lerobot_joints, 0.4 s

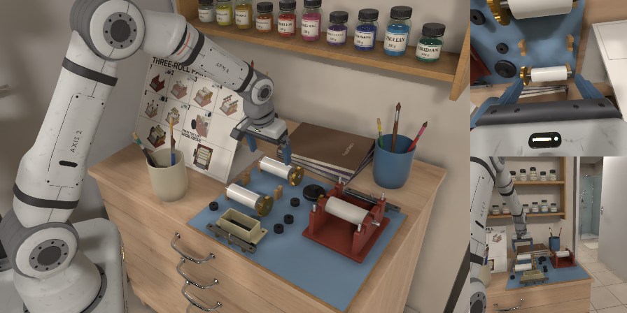R joints -23 28 103 5 35 -16, 592 234 109, 20 14 -97, -57 82 0, 102. Torso joints 356. Camera 295 -613 722, 19 80 -57, 96 -27 -7
{"j1.pos": -22.6, "j2.pos": 28.3, "j3.pos": 102.7, "j4.pos": 5.1, "j5.pos": 35.2, "j6.pos": -15.9, "grip.pos": 92, "t1.pos": 355.7}

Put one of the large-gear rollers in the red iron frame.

{"j1.pos": -22.6, "j2.pos": 29.4, "j3.pos": 102.6, "j4.pos": 5.5, "j5.pos": 34.2, "j6.pos": -16.2, "grip.pos": 92, "t1.pos": 355.6}
